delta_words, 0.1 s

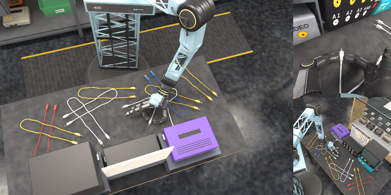R 101 1365 461, -36 63 -69, -92 -14 36, 7, tips 0 -18 157, 30 123 158, 0 12 159, -30 123 158. Base. Camera 1374, 5 91 41, 100 -6 0

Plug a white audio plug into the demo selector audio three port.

R left 1 down 2 away 1 tipaway 0 close 7t500520487i500492507m500470477r500493506 B500500500
